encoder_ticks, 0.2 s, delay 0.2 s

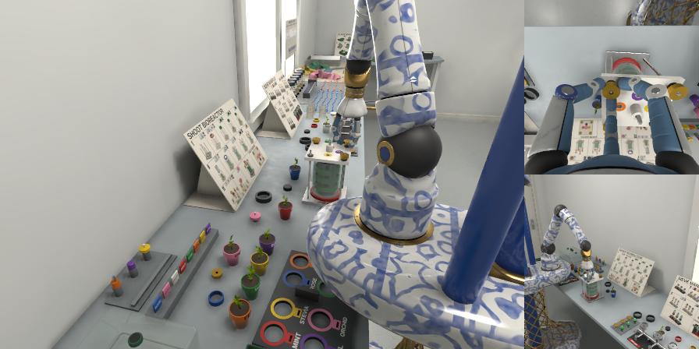R joints 45 23 -23 114 13 46 -146, 243 -369 199, 1 0 -100, 33 95 1, 25, tips 0 -20 148, 18 10 147, -18 10 147. Torso joints 592. Base. Camera 60 607 602, 40 -78 -48, -89 -45 -2
2560,2306,1791,3340,2194,2570,388,25,0,-20,148,18,10,147,-18,10,147,592,0,0,2048

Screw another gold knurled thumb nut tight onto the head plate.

2460,2330,1670,3337,2260,2585,782,8,0,-14,145,12,8,144,-12,6,145,592,0,0,2048
